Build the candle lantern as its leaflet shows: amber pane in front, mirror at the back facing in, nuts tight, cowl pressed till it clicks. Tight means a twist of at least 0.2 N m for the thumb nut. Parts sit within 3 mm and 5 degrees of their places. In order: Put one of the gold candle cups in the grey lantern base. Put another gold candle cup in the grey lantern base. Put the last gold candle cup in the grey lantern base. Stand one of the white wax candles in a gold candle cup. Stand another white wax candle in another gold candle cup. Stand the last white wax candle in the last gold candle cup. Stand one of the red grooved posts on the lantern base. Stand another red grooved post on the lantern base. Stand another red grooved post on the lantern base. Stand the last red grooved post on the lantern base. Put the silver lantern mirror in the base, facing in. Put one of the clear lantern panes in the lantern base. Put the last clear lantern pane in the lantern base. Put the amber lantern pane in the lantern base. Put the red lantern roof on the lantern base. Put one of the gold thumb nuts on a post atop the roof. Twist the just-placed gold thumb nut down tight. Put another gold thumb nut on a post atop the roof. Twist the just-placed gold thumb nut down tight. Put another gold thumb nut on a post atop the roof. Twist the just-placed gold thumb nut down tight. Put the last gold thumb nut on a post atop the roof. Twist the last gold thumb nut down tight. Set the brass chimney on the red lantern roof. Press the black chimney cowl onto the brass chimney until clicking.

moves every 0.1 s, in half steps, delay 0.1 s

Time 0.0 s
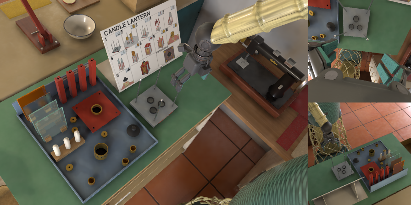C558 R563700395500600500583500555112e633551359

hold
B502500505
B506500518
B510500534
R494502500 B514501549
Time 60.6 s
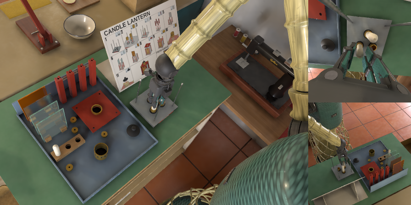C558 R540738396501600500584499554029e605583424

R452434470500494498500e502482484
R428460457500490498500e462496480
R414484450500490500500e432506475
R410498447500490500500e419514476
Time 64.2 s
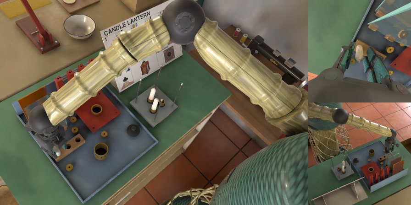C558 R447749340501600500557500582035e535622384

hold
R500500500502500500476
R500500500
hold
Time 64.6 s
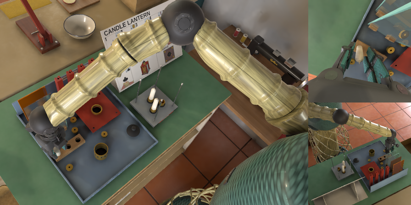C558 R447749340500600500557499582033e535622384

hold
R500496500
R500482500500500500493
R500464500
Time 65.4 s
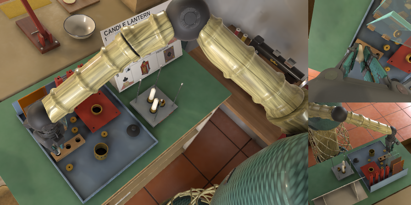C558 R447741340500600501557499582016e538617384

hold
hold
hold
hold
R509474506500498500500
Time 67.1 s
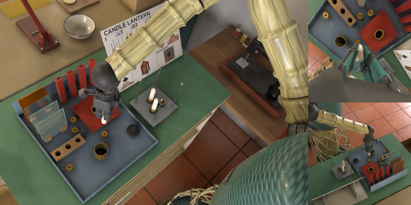C558 R491722368499600501524500597016e578594416

R589480555500478498500e595488548
R589480555500478498500e600494547
R589478555500478498500e604498544
R589480557500480498500e607500541
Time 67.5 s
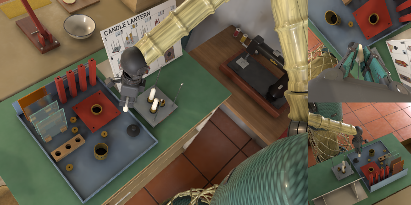C558 R510717380499600500507500600016e599592428

R589480557500480498500e612506540
R591484556501478496500e613512536
R589494555500478498500e611520534
R585514554500480498500e601528531
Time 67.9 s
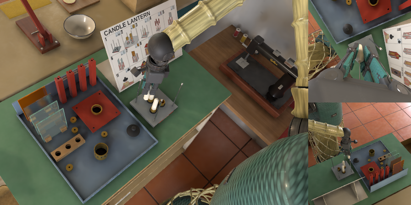C558 R533712394499600500489500599016e631594439

R580538551500480498500e583538529
R562568540500484498500e549544529
R543586527502490499500e512544526
R523588514e485536519
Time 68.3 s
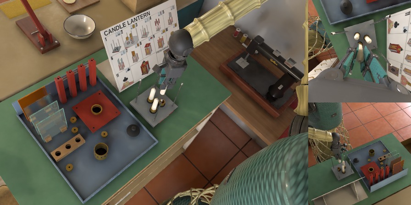C558 R548723405499600500476500597016e643604445

R509574504500498498500e474530514
R502544500
R502522500
hold
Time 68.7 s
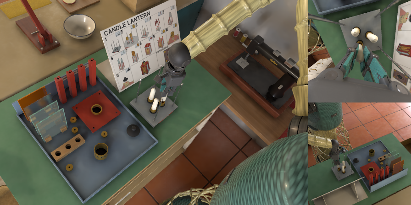C558 R550736406500600500474500597016e639608447

hold
hold
R499500498
hold
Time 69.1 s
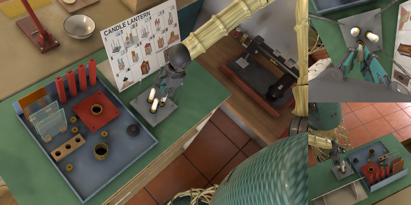C558 R550737406500600500475500597016e638608447

hold
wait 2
R500502500500500502500
R498506500
R498510500500500502500
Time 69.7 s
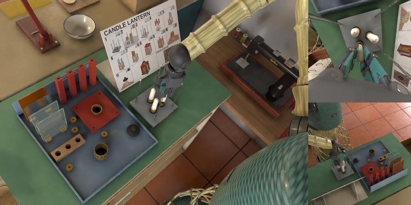C558 R550737406499600500475500597016e638608448

R498510500
R500510500
R500508500
R499508498
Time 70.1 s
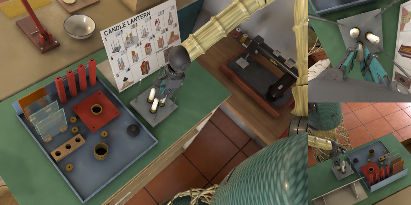C558 R550740406499600500474500597016e637610448

R499510498
R500510500
R500510500
R500510498
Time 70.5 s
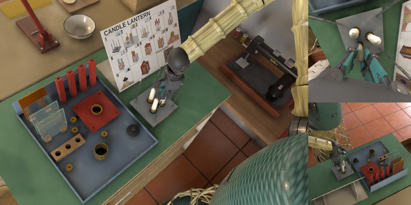C558 R550742406499600500474500597016e636610448

R500510498
R498508500e499510504
R498508500
R500508500
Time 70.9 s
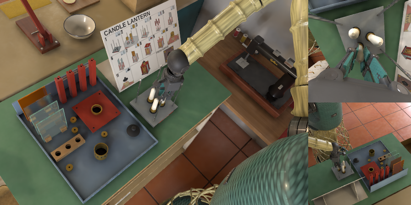C558 R550744406499600500474500597016e635612449

hold
hold
R500500498500500500513
hold
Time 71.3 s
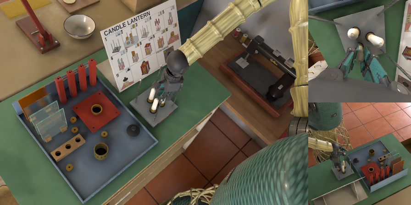C558 R550745406499600500475500597016e635612449

hold
hold
R498498500
R500478500
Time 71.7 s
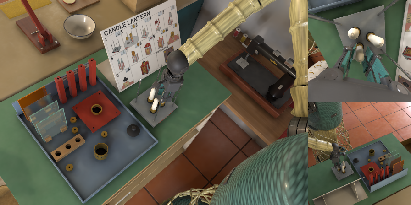C558 R550746406499600499475500597029e635612449

R500454498
R500428498e538470489
R499410498e547468487
R492404500500504500500e541464483
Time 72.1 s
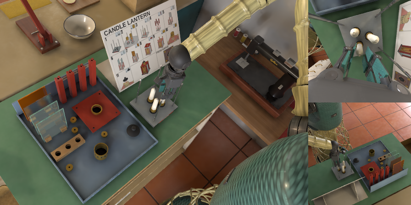C558 R550736406498600500475500597029e640608447

R481404503500508500500e528464480
R460412511500514498500e501464480
R440426516499522498500
R421448520499530498500
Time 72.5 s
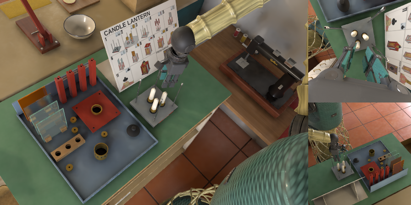C558 R546716407498600500480500598029e646600444

R410470523500534498500e424476483
R405486526500536500500e415488485
R403494527500538500500e414492483
R403498527500538500500e412498480
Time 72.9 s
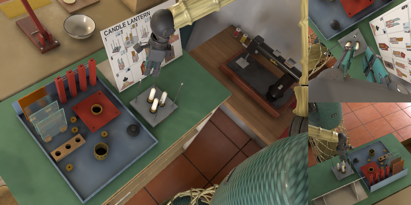C558 R526708412500600500506500600029e631595439

R403498525500536500500e414500481
R403498525502536500500e417502479
R405498526501538502500e417506477
R403500527501538502500e417512475
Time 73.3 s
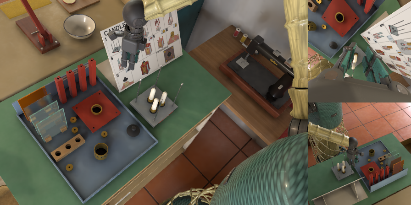C558 R505707418501600500533500594029e611595434

R403498527502538500500e417516475
R403500527502538500500
R405500526501536502500
R420510521501530502500
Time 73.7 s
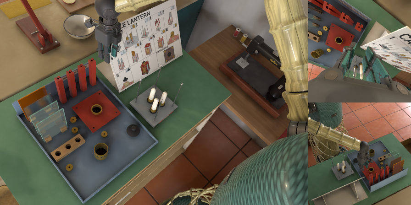C558 R483707424501600500559499581029e592598428

R442524519502524500500
R468530513502514500500e466526496
R488524505
R502514500
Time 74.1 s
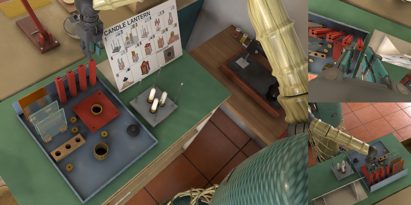C558 R470712427502600500573499568029e579605424

R502504500
hold
hold
hold
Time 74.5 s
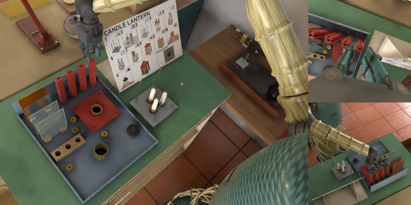C558 R470713427501600501573499569029e579605424

hold
R500500498
R500500498
R500502498
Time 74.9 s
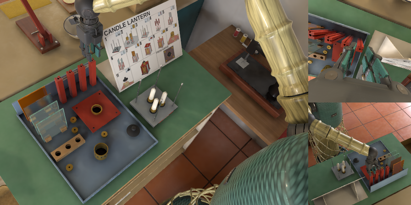C558 R470713427501600501573499569029e579605424

R502516499500500502500
R506538500
R506550500498502501500
R500552500e491528510
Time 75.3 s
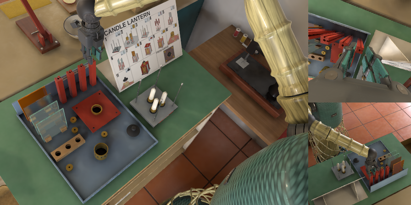C558 R471719427500600500573500569029e578606425

R500550500500500500500e490528508
R500544500e489522503
R500532498e491516502
R500520498
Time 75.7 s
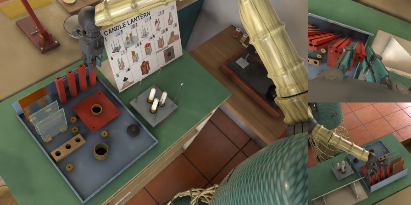C558 R471729427500600499573500568029e576612427

R500508500
R500502500
R500500500500500500484
hold
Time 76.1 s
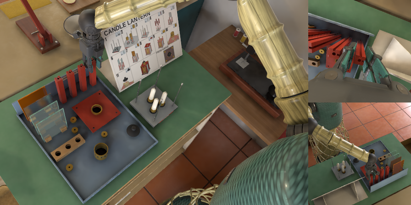C558 R471731427500600500573500568028e575613427

hold
hold
R500498498
R500482498
R500462498
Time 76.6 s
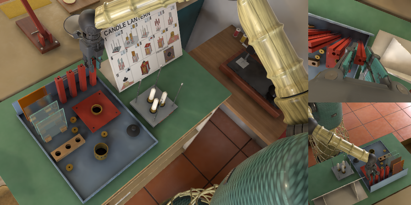C558 R471730427500600500573500568022e576612427

R500450498
R500454498e513482499
R500470500
hold
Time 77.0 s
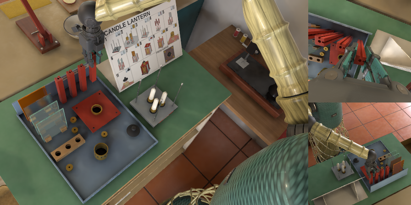C558 R471721427500600500573500568022e578608426

hold
hold
hold
hold
R502468499
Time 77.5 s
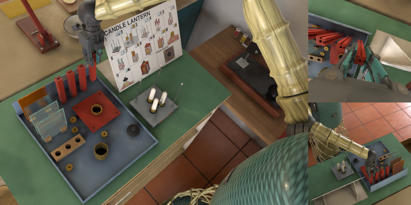C558 R471721427500600500573500568022e578608426

R505434495
R516410487e532454494
R528404480e545450495
R542410473e553442493
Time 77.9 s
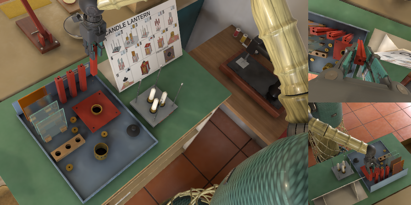C558 R474704425499600500573500568022e585598425

R556420464e562442493
R568432457500498498500e567444494
R576446451e570448493
R581458448e574452494
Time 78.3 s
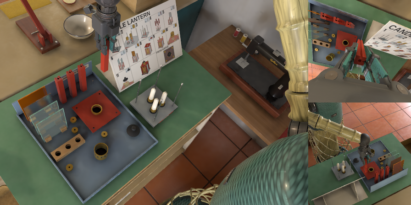C558 R486690418499600500572500569022e596589424

R586468445e574458494
R588472446e574460494
R588474444500498498500e572464491
R586474443e573468489
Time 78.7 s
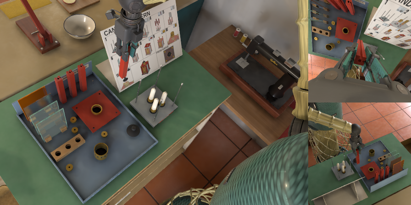C558 R508682405499600501572500569022e617576422

R586474443e573472489
R588474444e573474489
R588474446500498498500e575476488
R588472444e574480485
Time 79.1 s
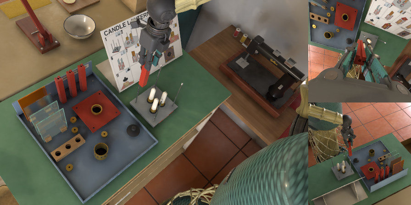C558 R524677394500600501572499570022e630572420

R584476445e571484487
R566498457
R544520472
R520526486
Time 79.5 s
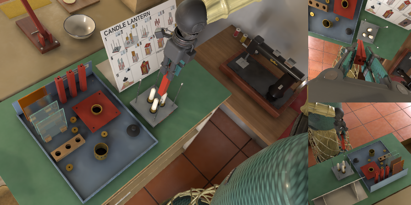C558 R541675384500600502571499570022e645568417

R505518497
hold
hold
hold
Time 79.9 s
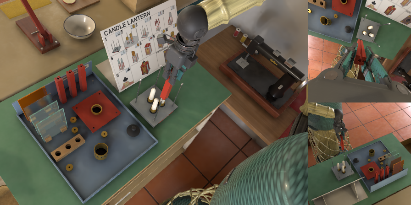C558 R543678384500600501571499570022e645568417

hold
hold
hold
hold
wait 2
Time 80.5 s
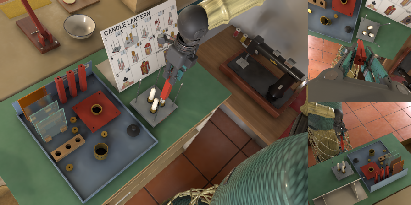C558 R543678384500600501571499570022e645568417

R494504499499498498500
R492510500
R492512500498500500500
R498508500
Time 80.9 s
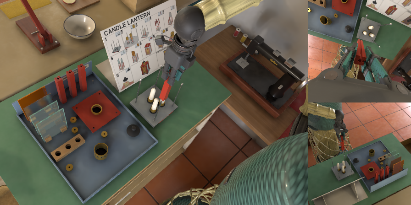C558 R541680384502600500571499571022e643568418

R502504499
hold
hold
R498500500
